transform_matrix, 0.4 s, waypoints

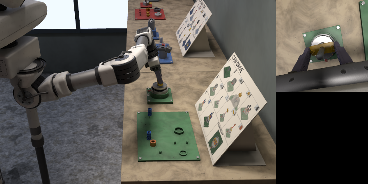R 629 457 984, 31 10 -95, 28 -96 0, 58. Base. Camera 924 -1001 1734, -23 84 -49, 97 26 -1
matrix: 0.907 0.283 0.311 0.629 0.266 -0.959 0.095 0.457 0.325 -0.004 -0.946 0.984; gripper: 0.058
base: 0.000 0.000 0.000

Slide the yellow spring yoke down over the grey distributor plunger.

matrix: 0.909 0.283 0.305 0.629 0.266 -0.959 0.097 0.457 0.320 -0.007 -0.947 0.982; gripper: 0.073
